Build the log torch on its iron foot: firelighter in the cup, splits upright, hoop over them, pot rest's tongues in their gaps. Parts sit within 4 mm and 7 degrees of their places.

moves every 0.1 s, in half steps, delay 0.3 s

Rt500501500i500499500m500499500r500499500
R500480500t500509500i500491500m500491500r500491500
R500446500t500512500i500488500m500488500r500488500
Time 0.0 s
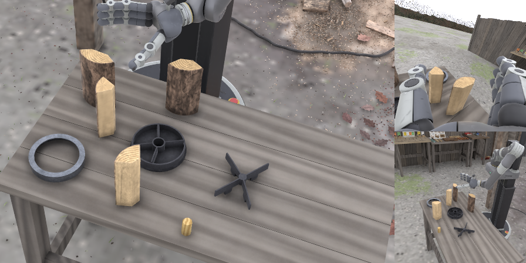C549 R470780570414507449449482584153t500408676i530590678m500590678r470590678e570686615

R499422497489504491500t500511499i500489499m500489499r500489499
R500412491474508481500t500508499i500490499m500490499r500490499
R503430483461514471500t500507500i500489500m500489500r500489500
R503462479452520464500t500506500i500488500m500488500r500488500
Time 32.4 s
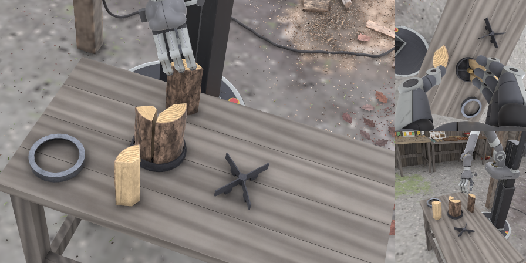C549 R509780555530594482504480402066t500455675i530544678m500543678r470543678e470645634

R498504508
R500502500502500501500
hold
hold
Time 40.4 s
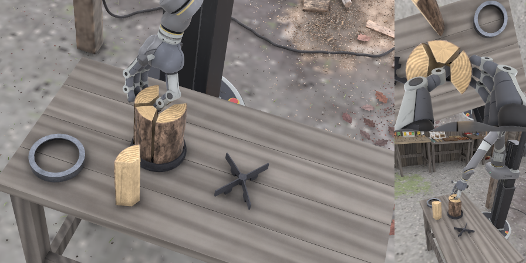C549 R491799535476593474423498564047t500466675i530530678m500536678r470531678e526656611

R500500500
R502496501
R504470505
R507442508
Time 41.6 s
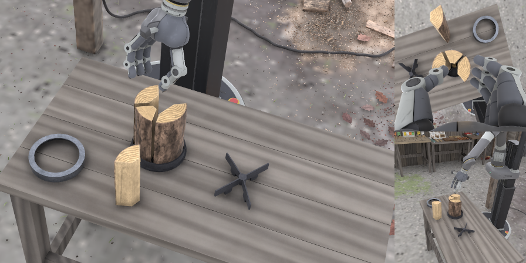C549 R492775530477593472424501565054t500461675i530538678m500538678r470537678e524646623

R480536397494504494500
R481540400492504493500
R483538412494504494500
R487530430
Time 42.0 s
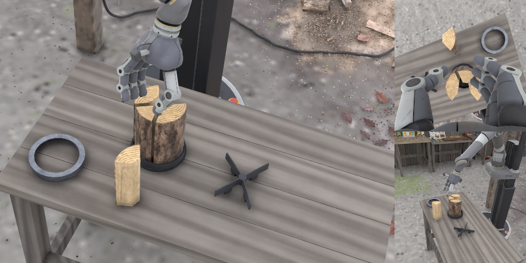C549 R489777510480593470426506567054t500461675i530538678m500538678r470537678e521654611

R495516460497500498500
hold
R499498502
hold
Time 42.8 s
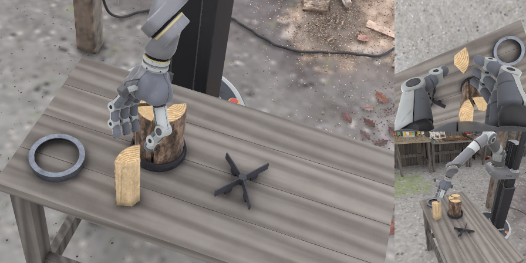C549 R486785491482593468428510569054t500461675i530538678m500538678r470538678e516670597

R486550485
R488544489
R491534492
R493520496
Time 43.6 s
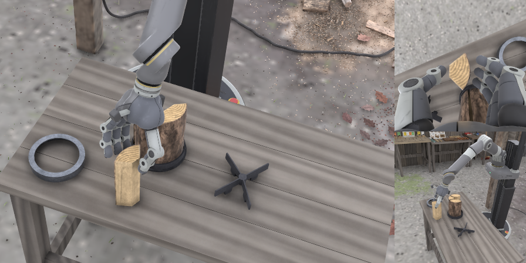C549 R482800487482593468428510569065t500455675i530543678m500543678r470543678e513680590

Rt500505501i500495500m500495500r500495500
Ri500495500m500495500r500495500
Rt500505500i500495500m500495500r500495500
Rt500505500i500495500m500495500r500495500
Rt500506500i500495500m500495500r500495500
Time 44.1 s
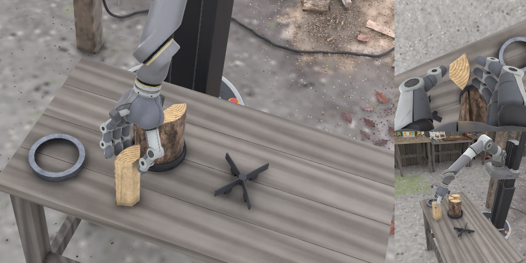C549 R482800487482593467428511569060t500458676i530541678m500541678r470541678e513680590

Rt500506500i500495500m500495500r500495500
Rt500506500i500495500m500495500r500495500
Rt500501500i500495500m500499500r500495500
Ri500495500r500495500
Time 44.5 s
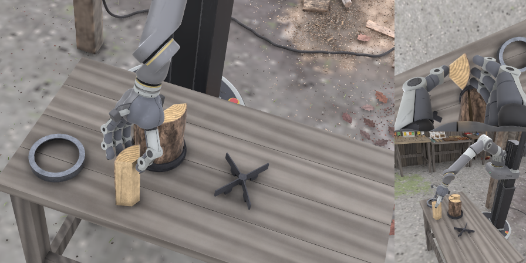C549 R482800487482593467428511569049t500463676i530535678m500535678r470535678e513680590

Ri500495500r500495500
Ri500495500r500495500
Ri500495500r500501500
Ri500498500
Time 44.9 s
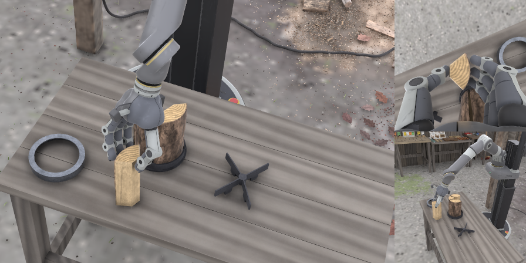C549 R482800487482593467428511569046t500465676i530529678m500534678r470529678e513680590

Rt500512497i500495498m500494499r500494498
Rt500522493i500490497m500489498r500488497
R502496501t500522493i500490496m500489497r500488497
R512476502t500521493i500489496
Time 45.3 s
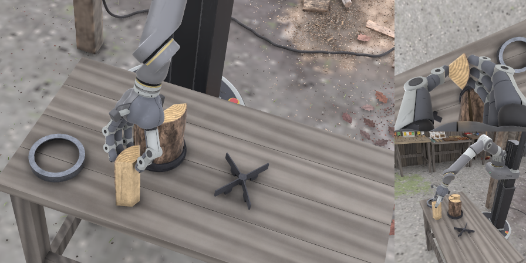C549 R482800487482593467428510569046t500464676i530526679m500533678r470529678e513680590

R530454503500502500500r500488497
R558438507500512500500t500523492i500487496m500488497r500487496
R584436513500524500500t500526491i500486495m500486496r500485495
R596442517499536502500t500528490i500484495m500484496r500484495e589486530
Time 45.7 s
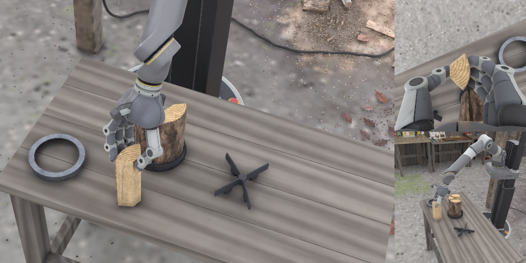C549 R483798487483593468428510569042t500467675i530525678m500532678r470527678e514679590

R597452523501544503500
R594462533502550501500
R594474544500552500500
R591490558500552500500
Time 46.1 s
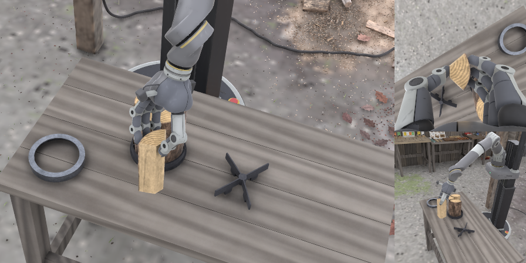C549 R497786489479593470438511577042t500467675i530525678m500532678r470527678e528674596

R584502571502554501500
R572510580502554501500e592532541
R559512586502552501500e599542549
R543508591502550501500e588538552
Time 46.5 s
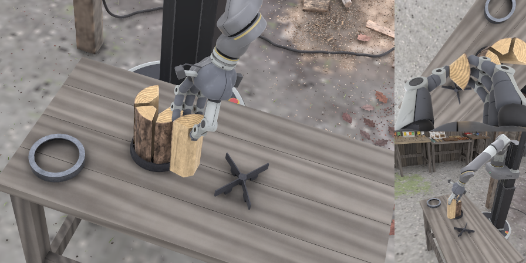C549 R520780500468593481475511596042t500467675i530525678m500532678r470527678e547676604

R519506596502550501500e578536553
R492500596502550501500e570540551
R473496593502548501500e559544545
R456496581502544501500e539536529
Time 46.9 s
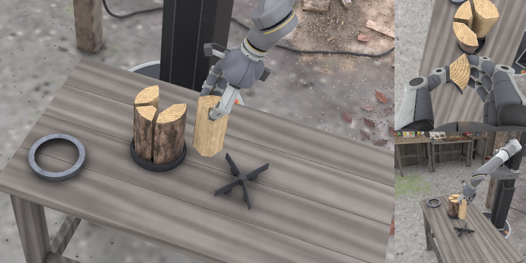C549 R533782519464593495515511598042t500467675i530525678m500532678r470527678e566682614

R441500568502538501500e523530513
R428508538502528501500e510542487
R427514507502520501500e501558466
R434518483502512501500e493568455
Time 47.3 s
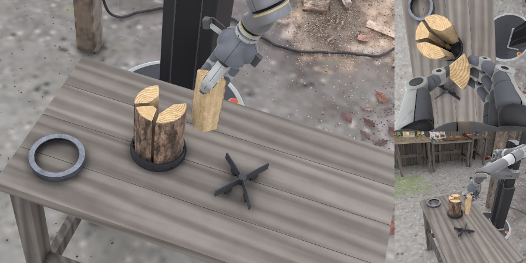C549 R528782539464593508548511587042t500467675i530525678m500532678r470527678e579690625

R446516474e490566457
R465510480e490546469
R483504490500500500500e496528486
R495500497
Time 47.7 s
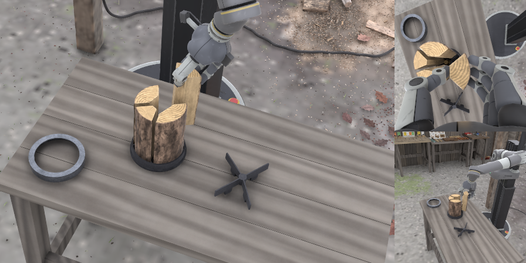C549 R513785542466593514562511578042t500467675i530525678m500532678r470527678e580701619

hold
hold
hold
R495504493501500498500
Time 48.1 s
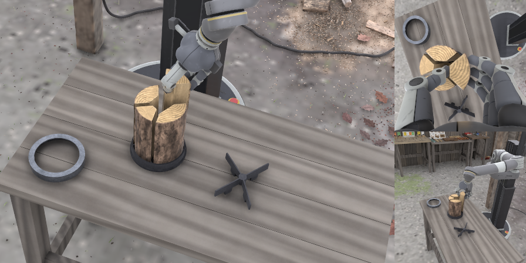C549 R508786539466593515562510578042t500467675i530525678m500532678r470527678e579709615

R488510484502502497500
R486514485500502496500
R492518491500502496500
R499520497
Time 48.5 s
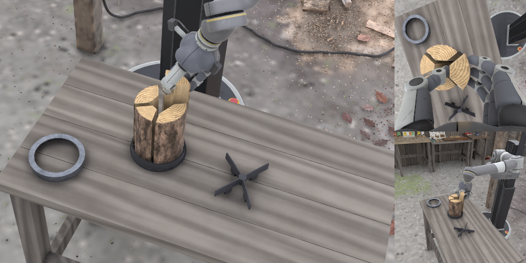C549 R508787538467593515562509578042t500467675i530525678m500532678r470527678e578709614

R500524500
R499524502
R499524502
R500522500
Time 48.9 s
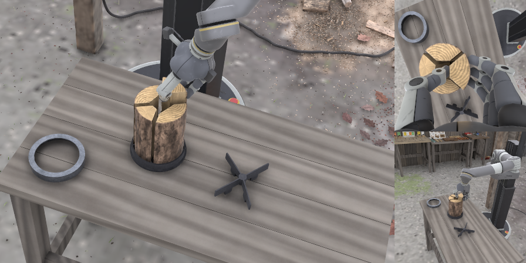C549 R506792536469594516564507577042t500467675i530525678m500532678r470527678e575710610

R500520500
R500512500
hold
hold
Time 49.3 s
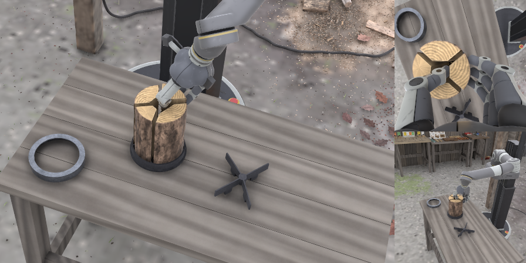C549 R506797536469594516564508577042t500467675i530525678m500532678r470527678e575714610

R499502502t500521494i500488497m500488497r500487497
Rt500507498i500496499m500496499r500496499
Rt500499500i500501500m500501500r500501500
Rt500498500i500502500m500502500r500502500
R500502500t500497500i500503500m500503500r500503500
Rt500497500i500504500m500504500r500504500
Rt500494500i500510500m500505500r500509500
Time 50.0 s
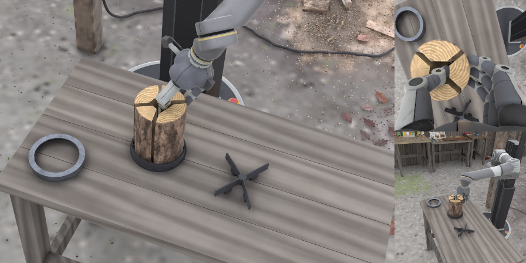C549 R506798536469594516563508577044t500466675i530526678m500532678r470527678e575715609

Rt500496500m500502500r500507500
Rt500498500m500501500
hold
R500494500
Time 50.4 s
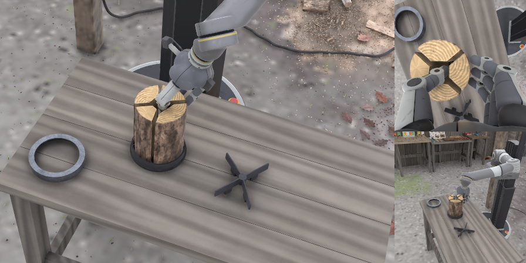C549 R506798536469594516564508577052t500462676i530531678m500537678r470532678e575715609

R504468498
R507438492
R506412490
R498400487
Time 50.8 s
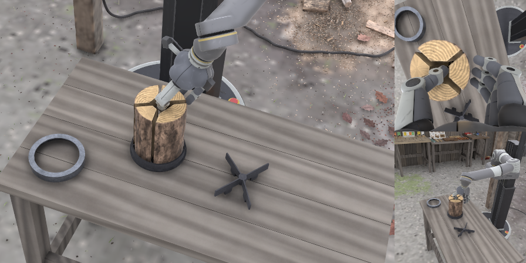C549 R506798536469594516564508577055t500460676i530537678m500538678r470537678e575715609

R480410486
R459430488498502499500
R435460489493506496500
R417488492485510494500
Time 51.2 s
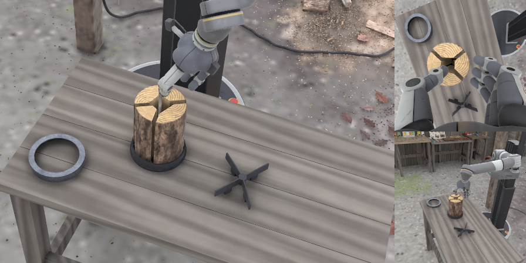C549 R507780534469594516563508577055t500460676i530537678m500538678r470537678e573704610

R406516495478514490500
R400534498473518487500
R394548500468520484500
R391556498465522480500
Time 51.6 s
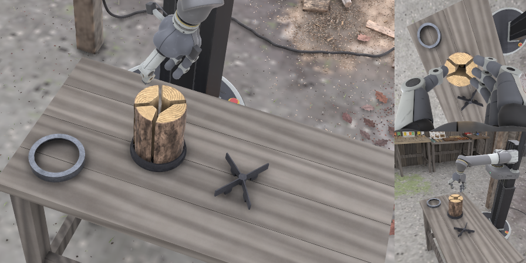C549 R494771531472595512567510574055t500460676i530537678m500538678r470537678e567698606

R394562497466524479500e433508453
R396570497468524480500
R407578493469522478500
R421584490469522478500
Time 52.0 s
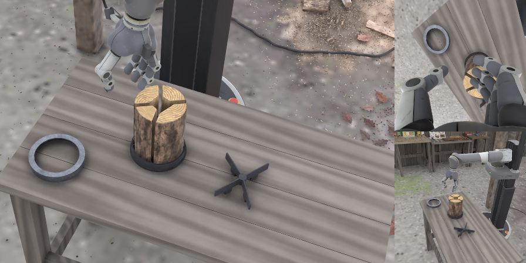C549 R475779530483599496577516562055t500460676i530537678m500538678r470537678e556697598

R432594487470522476500
R441604483471522474500e404550459
R438604479474518476500e399566464
R434600479481514480500e397570471
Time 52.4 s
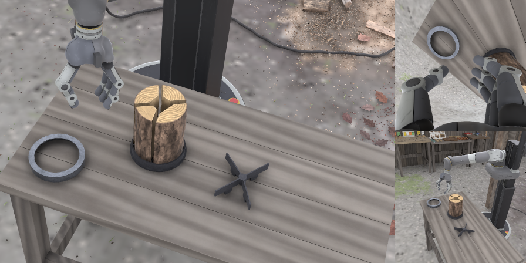C549 R451797528499596472590512541055t500460676i530537678m500538678r470537678e537701587

R437584481488510489500e411562482
R446566486493504496500e434558490
R472536493
R492512498
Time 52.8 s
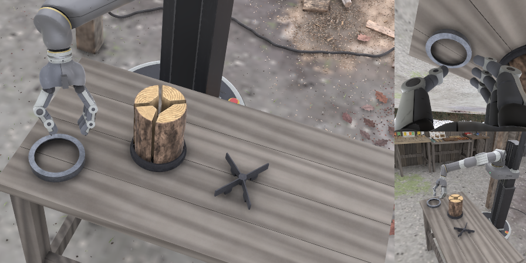C549 R437819523511589456596501527055t500460676i530537678m500538678r470537678e515714579

hold
hold
Rt500498502i500504501m500503501r500505501
Rt500486505i500521503m500515504r500520502
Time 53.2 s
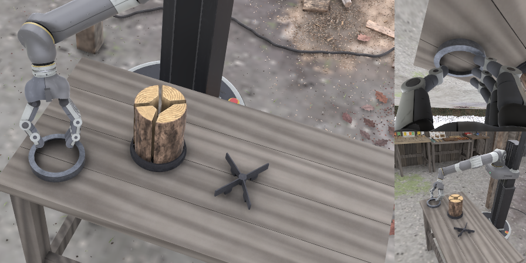C549 R430828521512588453597500525055t500460676i530538678m500538678r470537678e505721578

Rt500466505i500557497m500533504r500551500
R503504499t500455500i500575485m500540500r500567488
Rt500460496i500567477m500537496r500557482
Rt500474494i500530485m500523495r500533483
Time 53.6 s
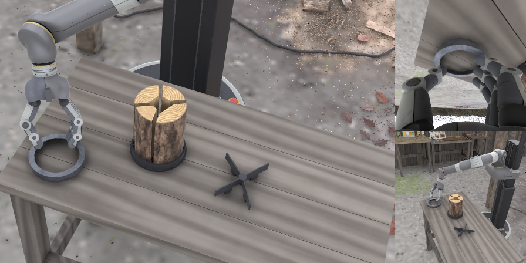C549 R430827521512587453597500525071t500453679i530546680m500547681r470549680e506721578

Rt500488496i500512491r500516489
Ri500507494m500504499r500511492
Ri500506495
R501510494i500503498r500506496
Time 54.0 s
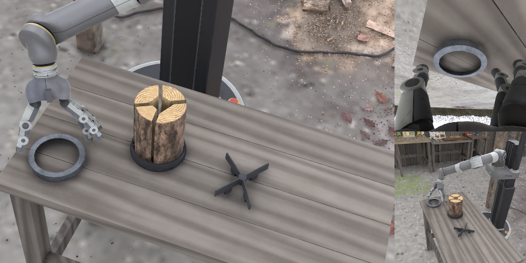C549 R430828521512587453597500525153t500410677i530618662m500588679r470614665e506721578

R504528484i500502499
R506540481
R506540481
R504528484
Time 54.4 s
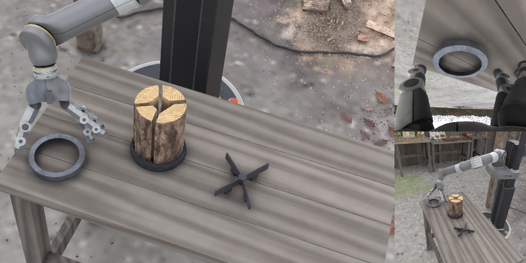C549 R430830520512587453597500525153t500408676i530624657m500591678r470625657e506722578

Rr500502498
hold
hold
hold
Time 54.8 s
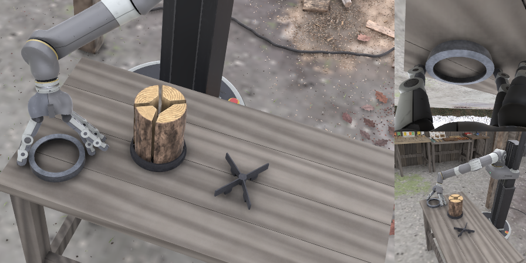C549 R432837516512588453597500525153t500407676i530625657m500591678r470623659e504728578

R500500500t500505500m500495500r500502498
hold
Rt500505500m500496500
Rt500504500m500496500
Rt500504500m500496500
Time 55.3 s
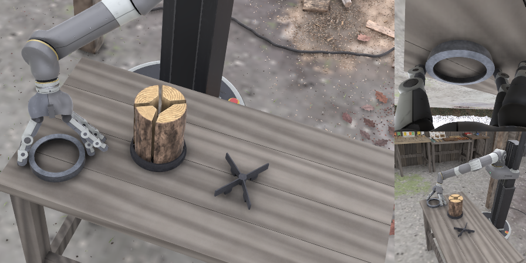C549 R432837516512587453597500525153t500410676i530625657m500587679r470622659e504728578

Rt500504500m500496500
Rt500498500m500496500
Rt500509503i500498502m500483504r500501499
Rt500523505i500495505m500464505r500498502
Rt500535505i500492506m500449502r500494505
R500482500t500534505i500492507r500492506
R502450501t500534504i500492506m500449501r500492506
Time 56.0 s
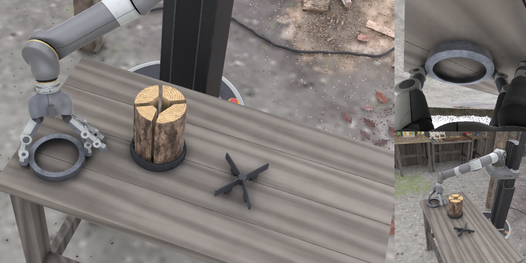C549 R432837516512587453597500525142t500414676i530624658m500580679r470621660e504728578

R505414503i500492506r500494504e524446502
R513388510500498500500i500492505r500498501e534432505
R526378515501494498500i500492505e535416511
R537378516501490498500i500492505m500448501r500502498e537412516
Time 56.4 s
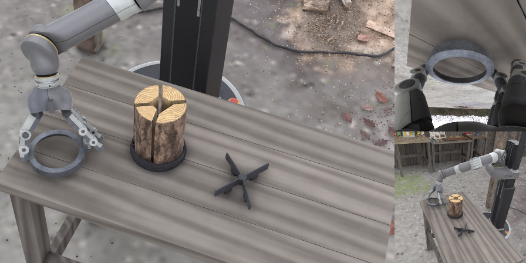C549 R432830516512587453597500525140t500417677i530614666m500580679r470609669e505724578

R549384514500486500500i500492505
R560390508500482500500
R570404510501482498500
R581420516501484498500e555436533
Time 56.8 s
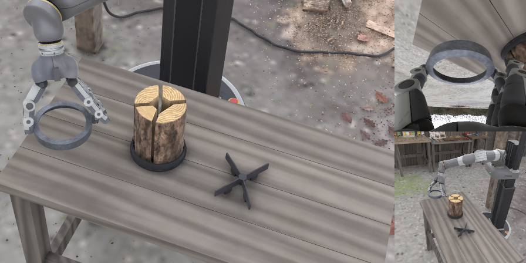C549 R438804519514587453595500530140t500417676i530604672m500580679r470603673e513707580

R594438525503484499500
R606450532503482499500
R610462537501482498500
R611476535501482498500
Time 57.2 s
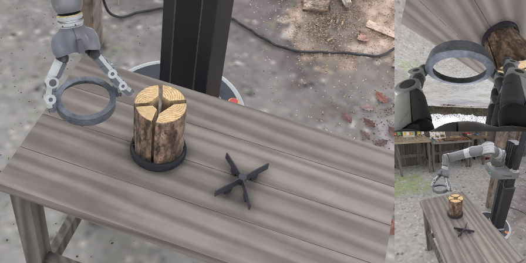C549 R452786522519587455592501540140t500416676i530600675m500579679r470602674e525690587

R609494527501484498500e568480546
R602514514500488500500e566500537
R584530502
R564538493501496498500
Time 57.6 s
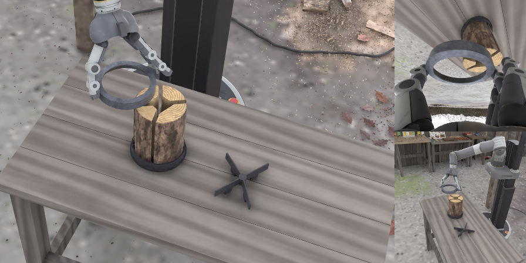C549 R479778530525587459585500553140t500417677i530600675m500579679r470602674e540678598

R540534490
R520520493
R507506499
hold
